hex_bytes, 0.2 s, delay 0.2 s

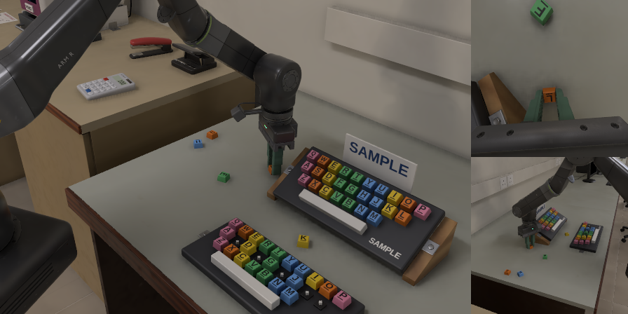R 91 638 984, 0 100 0, -27 0 96, 20. Base. Camera 654, 0 53 85, 100 0 0

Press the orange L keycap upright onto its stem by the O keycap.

8007FA78A800800800FF6800800800
